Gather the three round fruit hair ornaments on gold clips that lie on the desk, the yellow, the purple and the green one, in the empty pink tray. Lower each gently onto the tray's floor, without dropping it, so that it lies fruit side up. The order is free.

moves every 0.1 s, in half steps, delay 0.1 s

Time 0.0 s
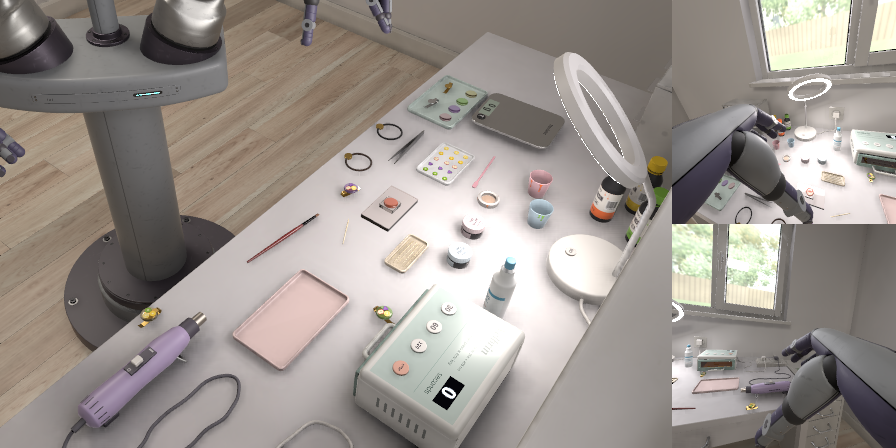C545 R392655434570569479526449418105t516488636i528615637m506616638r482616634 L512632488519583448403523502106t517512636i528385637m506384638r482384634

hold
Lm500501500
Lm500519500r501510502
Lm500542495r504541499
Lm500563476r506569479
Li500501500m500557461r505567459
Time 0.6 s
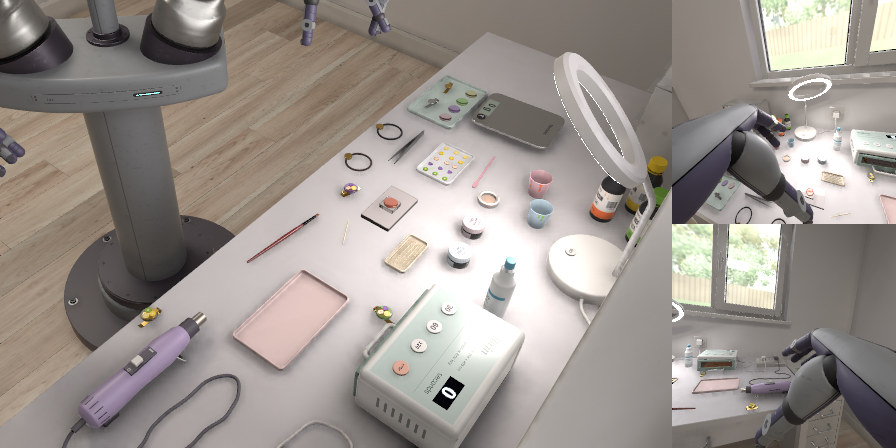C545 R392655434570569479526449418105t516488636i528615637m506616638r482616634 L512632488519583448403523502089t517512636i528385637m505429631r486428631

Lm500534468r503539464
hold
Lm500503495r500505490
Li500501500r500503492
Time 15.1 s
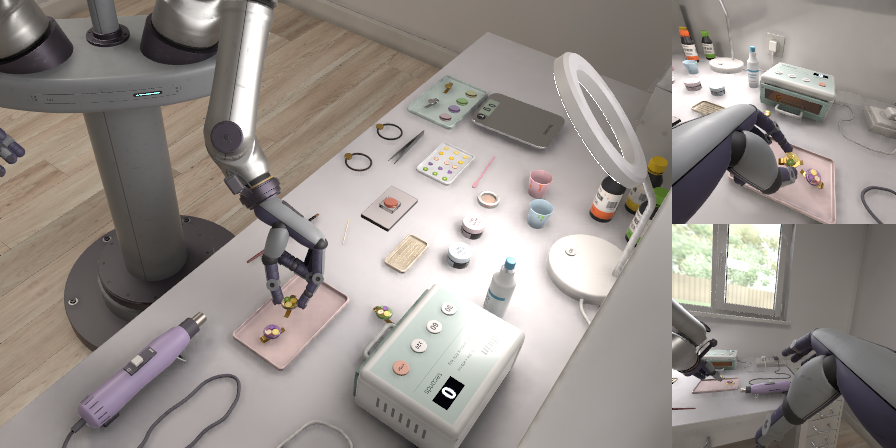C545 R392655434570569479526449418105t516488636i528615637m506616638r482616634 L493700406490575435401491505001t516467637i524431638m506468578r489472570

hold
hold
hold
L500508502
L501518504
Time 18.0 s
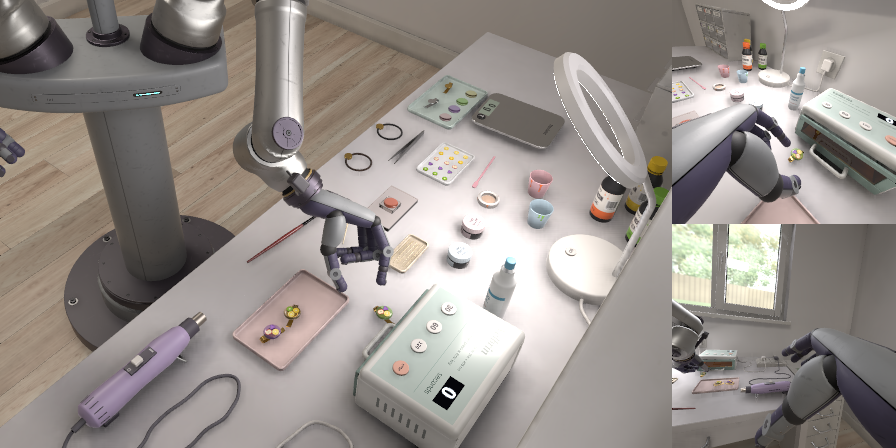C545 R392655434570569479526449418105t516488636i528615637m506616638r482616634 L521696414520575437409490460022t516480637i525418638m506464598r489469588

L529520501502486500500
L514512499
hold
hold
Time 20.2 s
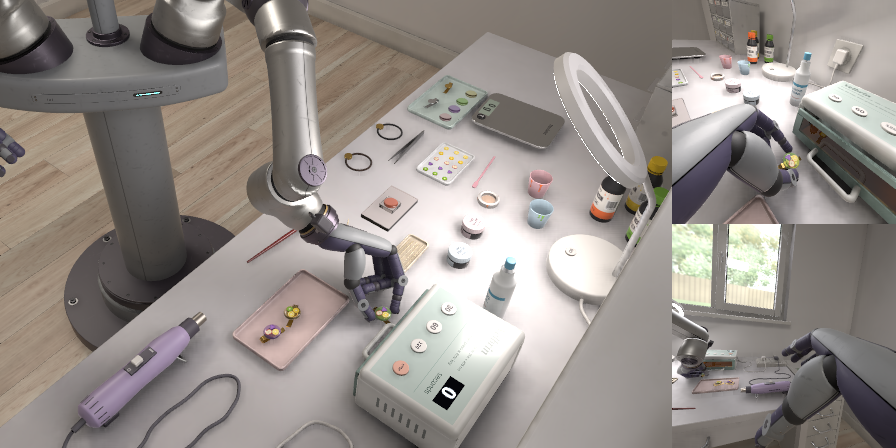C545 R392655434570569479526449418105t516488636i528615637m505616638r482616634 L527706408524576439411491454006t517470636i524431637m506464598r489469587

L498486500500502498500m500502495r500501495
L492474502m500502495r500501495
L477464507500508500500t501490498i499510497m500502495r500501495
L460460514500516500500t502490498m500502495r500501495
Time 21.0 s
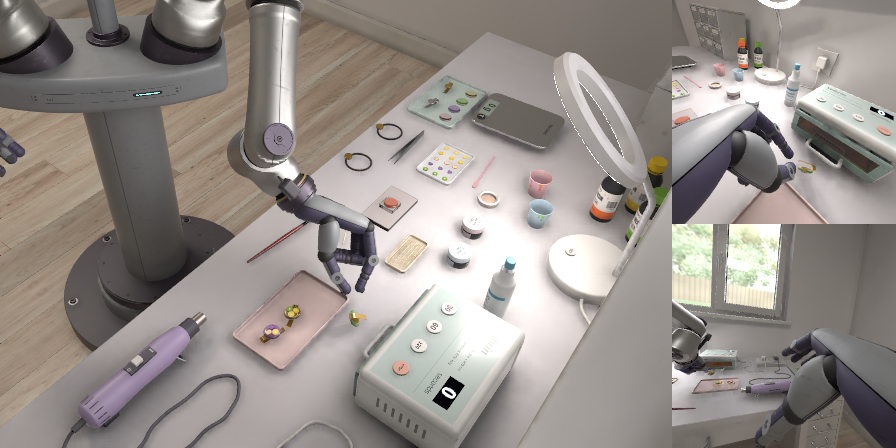C545 R392655434570569480526449418105t516488636i528615637m505616638r482616634 L511696413511575435404491474000t518460634i523442635m506468584r489472574

L450514516500518500500t499505502i501492503m500495515r500497515
L479508507i501491503m500497511r500499511
L498504500r500498510
Lt499501501m500499504r500499506
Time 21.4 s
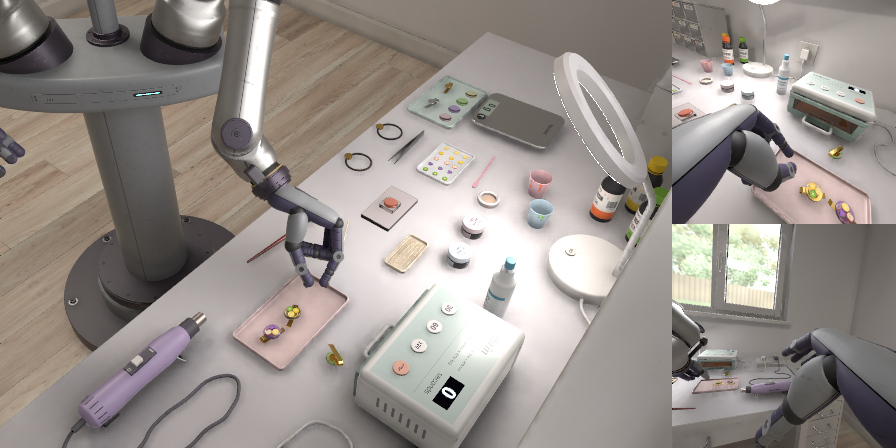C545 R392655434570569480526449418105t516488636i528615637m505616638r482616634 L502698416504575434402491485000t517463636i524435638m505466593r489471583

L500500500m500499504r500499505
Lm500498504
Lm500498503
hold
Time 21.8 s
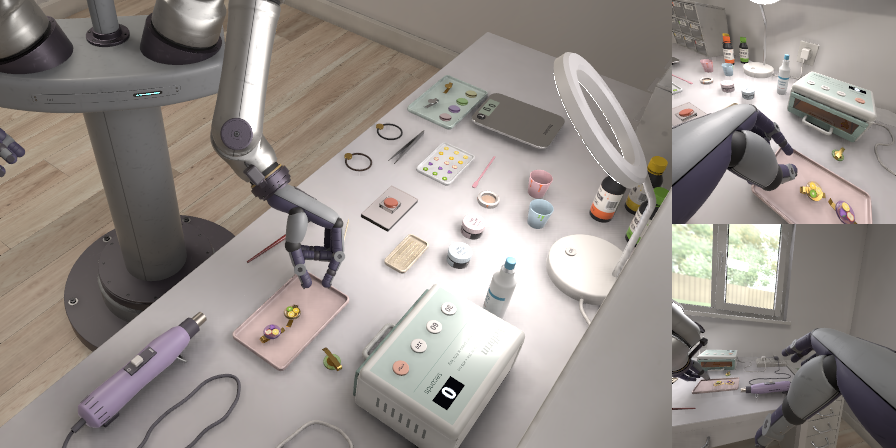C545 R392655434570569479526449418105t516488636i528615637m505616638r482616634 L501698416504575434402491485000t517464637i524434638m505465596r489470588

hold
Lm500500501
hold
hold
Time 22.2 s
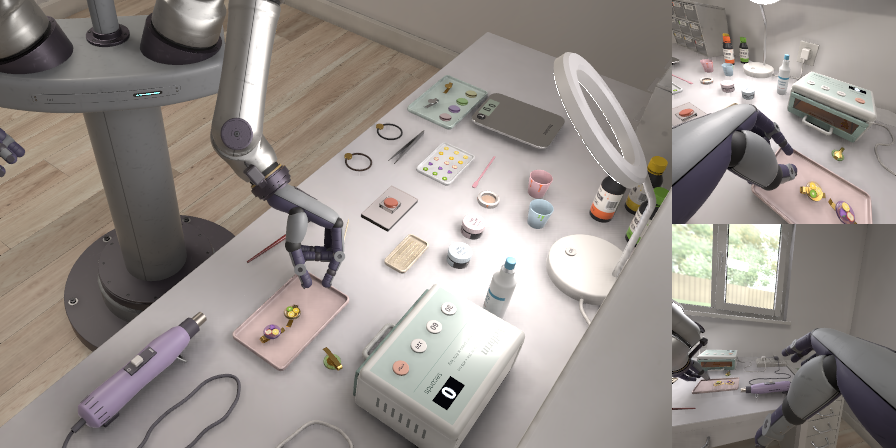C545 R392655434570569479526449418105t516488636i528615637m506616638r482616634 L502698416504575434402491485000t517464637i524434638m505464598r489469588

hold
L501496487500496500500t499503500i500497500
L503492470502490501500t500509500i501491500
L505492452506484501500t499514500i501487500
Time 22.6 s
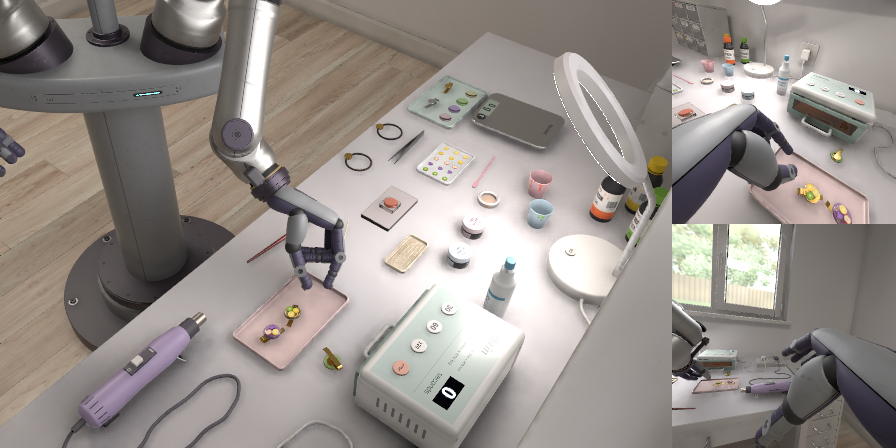C545 R392655434570569479526449418105t516488636i528615637m505616638r482616634 L502697413506575435402491481004t516467637i524430638m506464598r489469588

L508492437508478500500t500512500i501489500
L507496426509474502500
L507502426507474503500
L504506439505480503500
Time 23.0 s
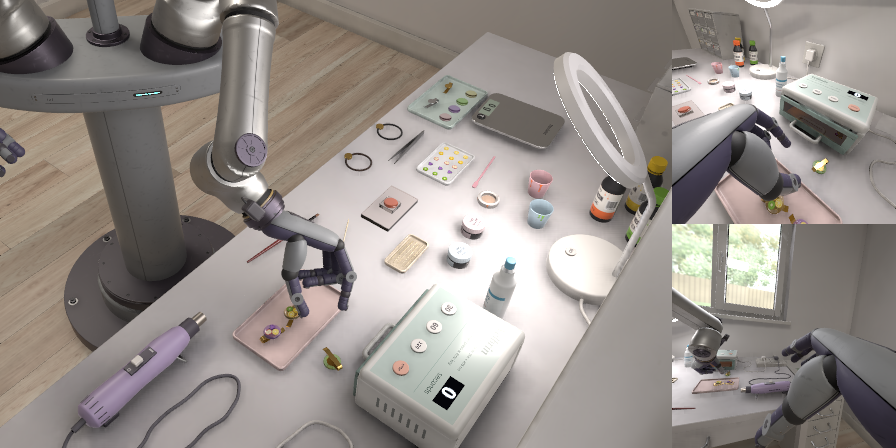C545 R392655434570569479526449418105t516488636i528615637m505616638r482616634 L504697398517580442408492463021t516479637i525419638m505464598r489469588

L502506458502488501500
L503502479502494500500
hold
hold
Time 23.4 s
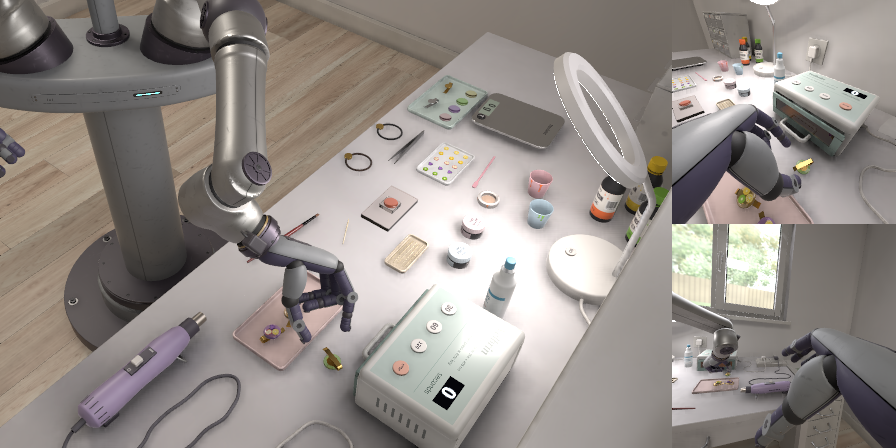C545 R392655434570569479526449418105t516488636i528615637m505616638r482616634 L504698393519581445410492457021t516479637i525419638m506464598r489469588

hold
L501502498498500500500t500499500i500501500
L503504493
L502506491498500499500
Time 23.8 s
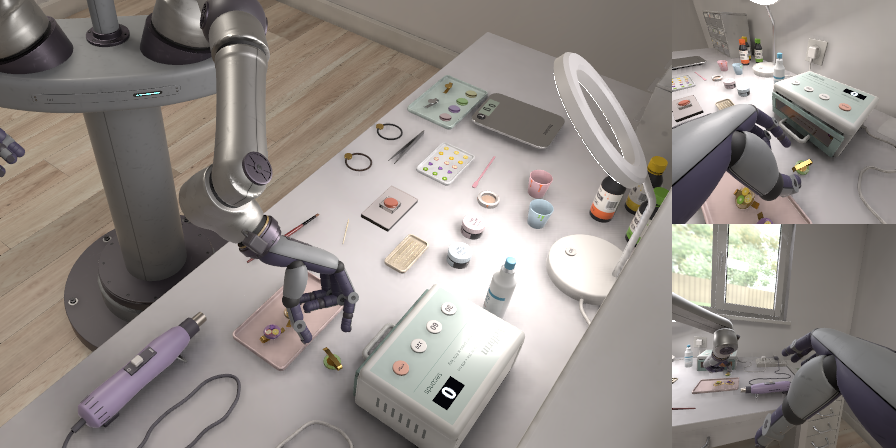C545 R392655434570569479526449418105t516488636i528615637m506616638r482616634 L505698392519581445410492457020t516478637i525420638m506464598r489469588

L502508491
L502508491
L503508493
L503506493t500498500i500501500
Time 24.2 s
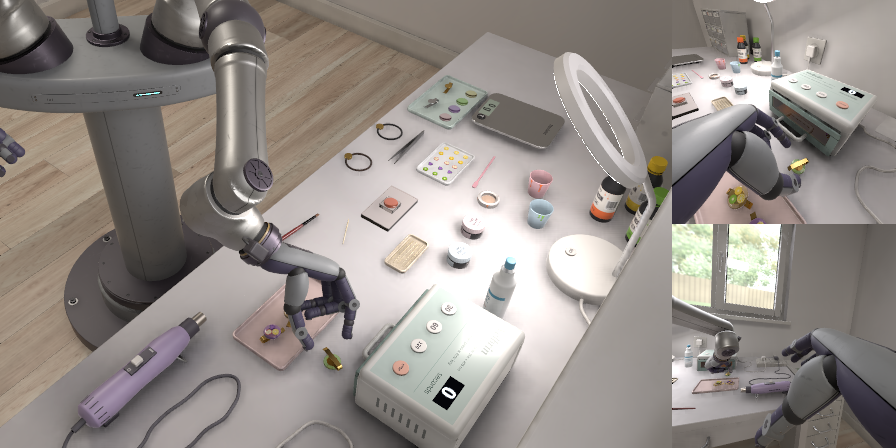C545 R392655434570569479526449418105t516488636i528615637m505616638r482616634 L505700390520580444410492457020t516478637i525420638m506464598r489469588

L502506491t500494499i499505499m500501498r500500498
L502508491t500498500i500501500m500500501r500499500
L503508493t500495499i499504499m500500499r500500499
L503508493t500501500i500499500m500499501r500500501
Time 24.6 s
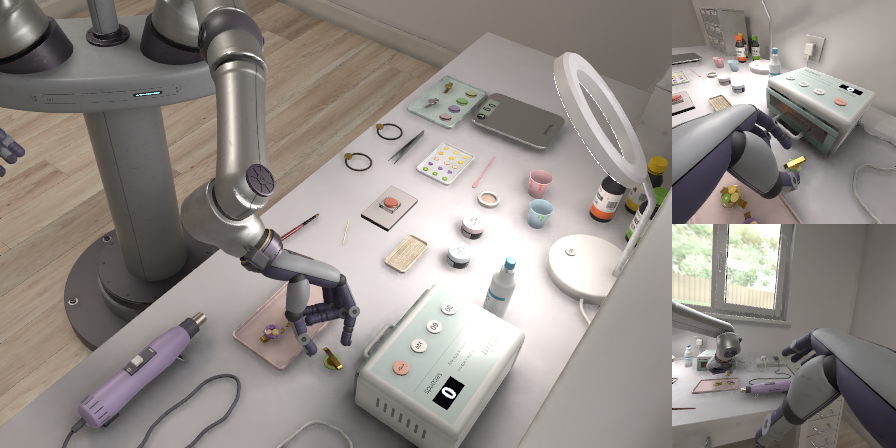C545 R392655434570569479526449418105t516488636i528615637m505616638r482616634 L506701389520580444410492457014t517474637i525423638m505464598r489469588

L503510493
L503510493i500499501
L503508493
L501510496
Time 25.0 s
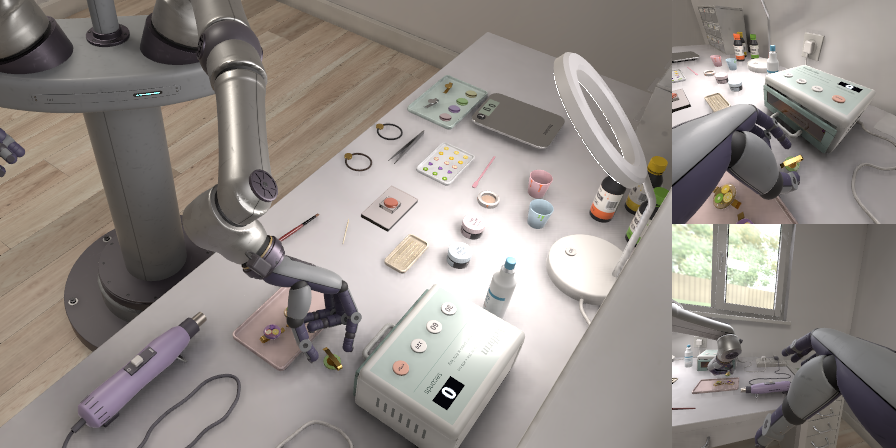C545 R392655434570569479526449418105t516488636i528615637m506616638r482616634 L506703387520580444410492457016t516475637i525423638m505463598r489469588

L501510496
L501510498
L500512500
L500508500
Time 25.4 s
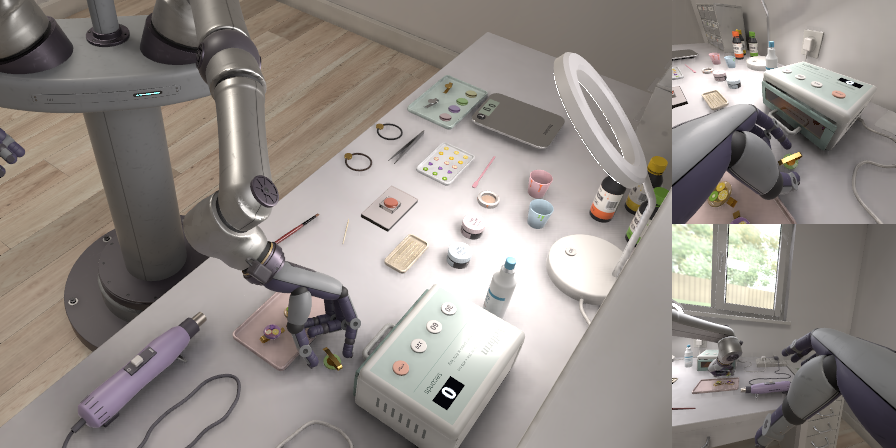C545 R392655434570569479526449418105t516488636i528615637m505616638r482616634 L506706387520580444410492457016t516475637i525423638m505463598r489469588

hold
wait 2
L502502500
L503506497502500501500
hold
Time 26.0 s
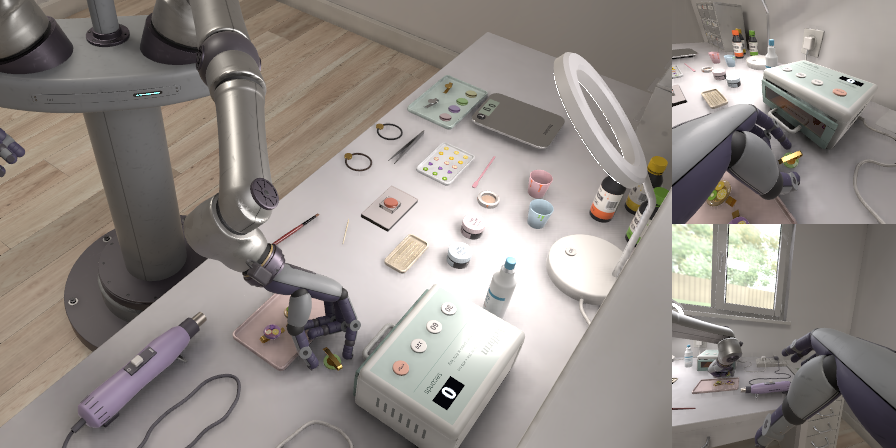C545 R392655434570569479526449418105t516488636i528615637m505616638r482616634 L506706387520580444410492457016t517475637i525423638m506463598r489469588

L499500502500500500500
hold
hold
L500500498
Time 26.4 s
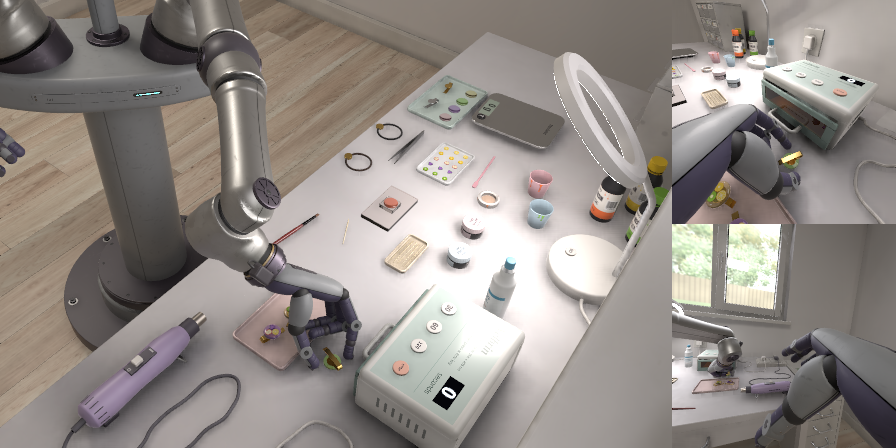C545 R392655434570569479526449418105t516488636i528615637m506616638r482616634 L506706387519581444410492457016t517475637i525423638m505463598r489469588

hold
L500500500
Lt500495500i500506500
L502500500t500489500i499510500
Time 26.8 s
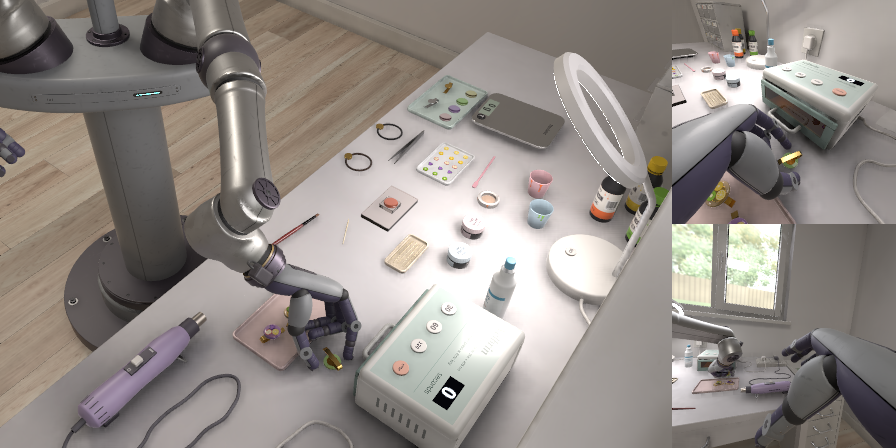C545 R392655434570569479526449418105t516488636i528615637m505616638r482616634 L506706387519581444410492457015t517475637i525423638m506463598r489469588

Lt500496500i500504499m500501499r500500499
Lt500496499i500504499m500502495r500501495
Lt500497499i500504499m500502495
Lm500502495r500501495
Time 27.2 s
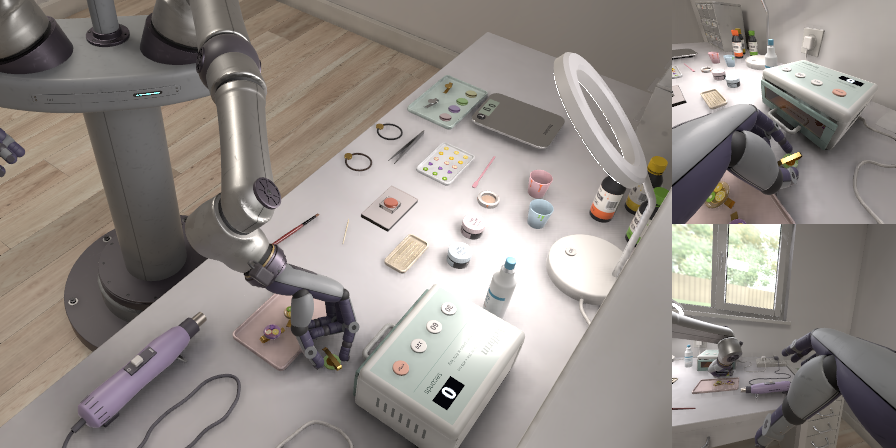C545 R392655434570569479526449418105t516488636i528615637m505616638r482616634 L506706387519581444410492457003t517468636i524431637m506465595r489470585

Lm500501495r500501495
Lm500501496
Lt499498500
Lr500500499
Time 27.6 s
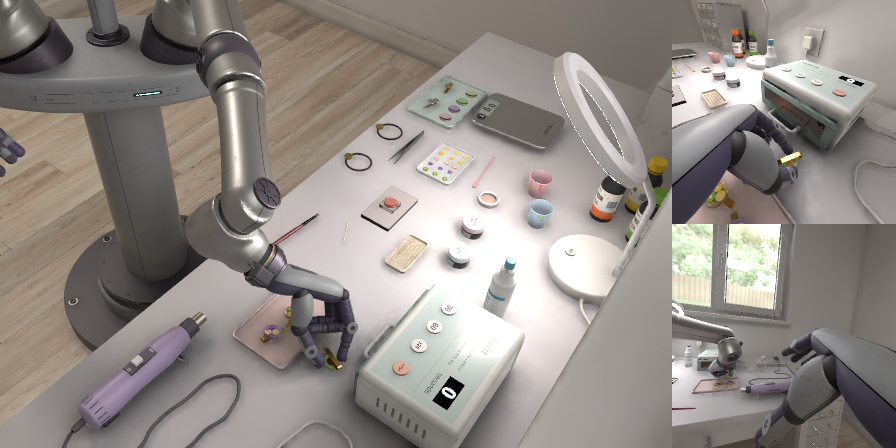C545 R392655434570569479526449418105t516488636i528615637m505616638r482616634 L506706387519581444410492457000t517466636i524434637m505466590r489471580

Lm500500499
Lt500498500i500501500
hold
L500500500502504500500
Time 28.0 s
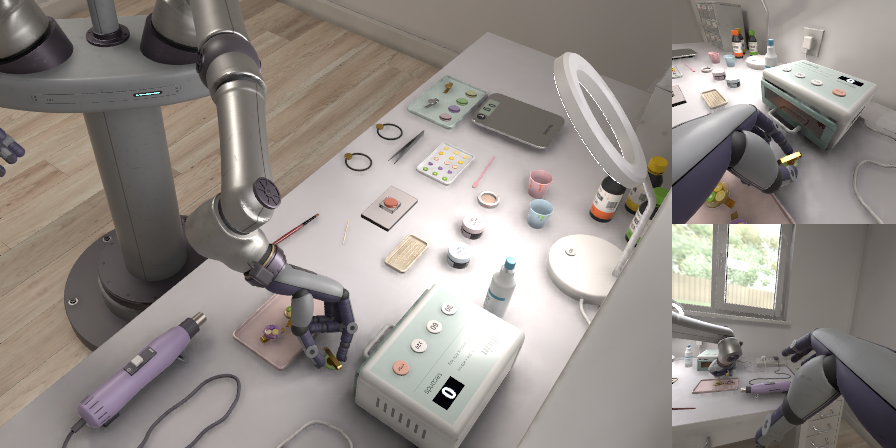C545 R392655434570569479526449418105t516488636i528615637m505616638r482616634 L506706387519581444410492457000t517466636i524434637m505466589r489471579

L500500502502510500500t500497500i500502500
L502502501502518500500
L504502501504528499500
L505500503504536499500t499497499i500502499
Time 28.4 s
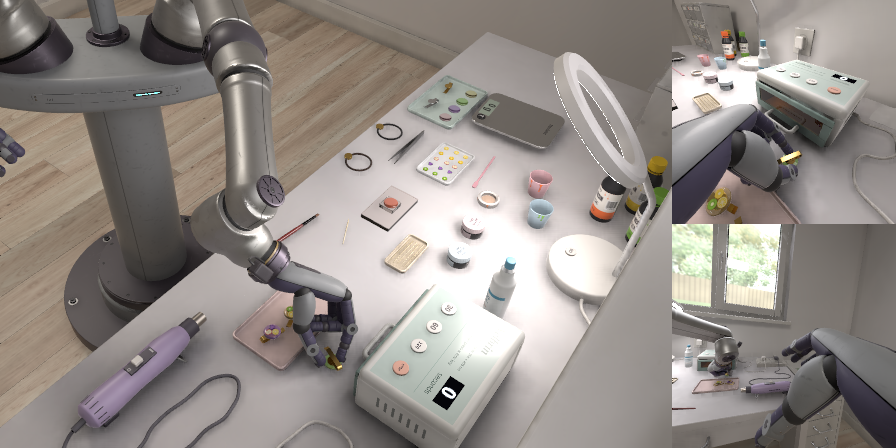C545 R392655434570569479526449418105t516488636i528615637m505616638r482616634 L507706387512582443405493469000t518464637i524435638m506466589r489471579

L505500503502538501500t499497499
L505502503502538501500
L504500501502538500500
L504500501504540499500
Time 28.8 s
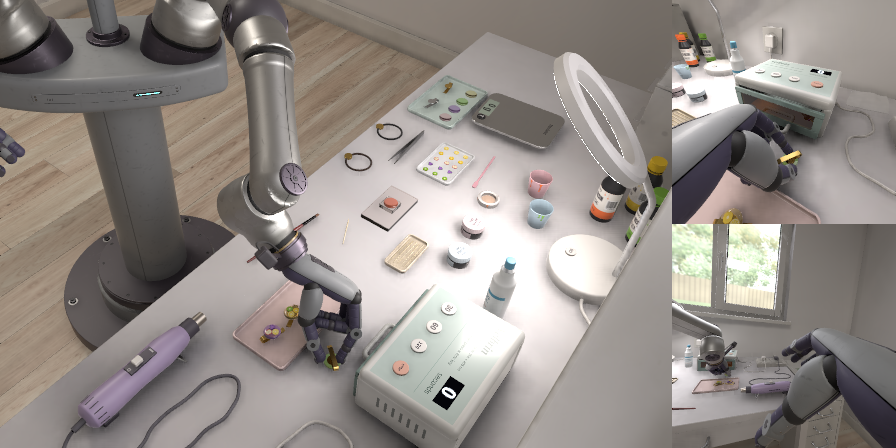C545 R392655434570569479526449418105t516488636i528615637m506616638r482616634 L507706387496583444400493497000t517464636i524435637m506466589r489471579

L504500501504540499500
L506500501502538500500
L504502501502536500500
L504500499502532500500
